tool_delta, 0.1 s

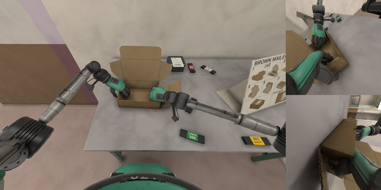R 84 512 426, 9 57 81, -99 9 5, 0, tips 13 42 122, 16 54 126, 4 52 126, -12 49 121, -27 49 109. L -134 505 389, 0 100 1, -100 0 9, 38, tips 16 -26 124, 21 -79 125, 4 -78 125, -13 -76 122, -28 -69 109. Base. Head 0 46. Camera 1318, 0 78 63, 100 0 0

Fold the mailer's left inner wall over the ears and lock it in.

R505497508501498500500t505523489i503482493m500492496r500496498l500500500 L499500501500500500498t499498500i500500500m500500500r500500500l501500500 B500500500
